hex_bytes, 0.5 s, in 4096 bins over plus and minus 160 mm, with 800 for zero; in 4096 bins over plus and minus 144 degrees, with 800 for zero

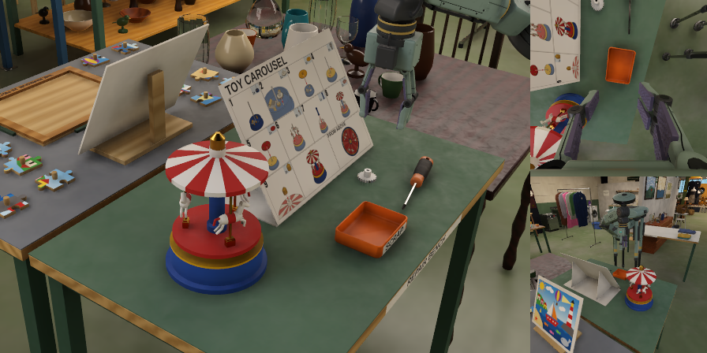R 235 558 1143, 0 100 0, 90 0 -43, 60. Base. Camera 835, 2 52 85, 100 -4 0

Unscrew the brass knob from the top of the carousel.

8008008008008008007F18D5A777E6
